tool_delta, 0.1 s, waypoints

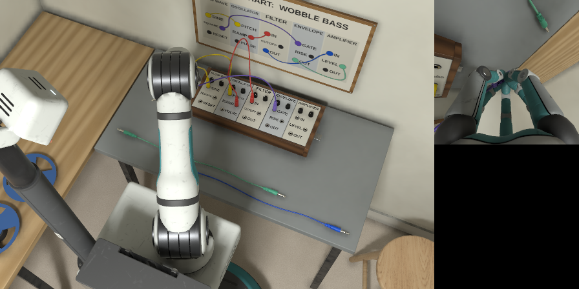R -223 1417 959, -40 86 31, -63 -51 59, 4, tips 0 -15 146, 6 -5 143, 4 5 143, -6 5 143, -17 -1 146. Base. Camera 2347, -3 88 48, 100 3 0

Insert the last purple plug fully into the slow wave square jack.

R450476462519463468496t500517489i482509486m488485487r513485486l527493485 B500500500
